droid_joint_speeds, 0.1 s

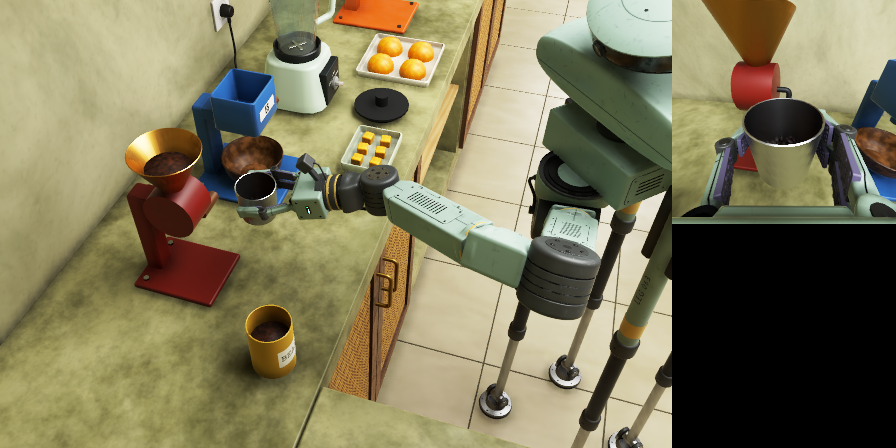R joints -49 119 85 133 -27 -42 80, 732 -273 192, 77 -60 -23, -61 -79 2, 70. Torso joints 586. Camera 984 648 1076, -29 -64 -72, -90 44 -2

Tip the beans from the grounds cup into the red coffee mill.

[0.52, -0.24, -0.66, -0.33, -0.90, -0.88, 0.44, 0.46, -0.007]
